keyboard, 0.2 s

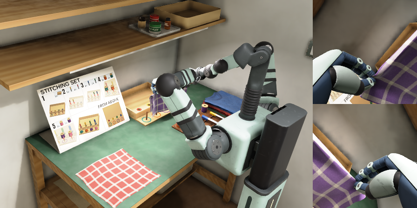R 204 777 1534, -25 92 29, -60 -38 70, 0, tips 13 33 104, 19 45 105, 5 46 105, -9 36 47. L 56 776 1407, -25 93 28, 61 37 -70, 0, tips 13 -34 103, 20 -44 105, 5 -43 104, -8 -36 47. Base. Camera 976, 4 51 86, 100 -7 0

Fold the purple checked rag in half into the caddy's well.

R> a28 w30 i1 q1 j1 L> a26 f1 w28 i1 q1 j1
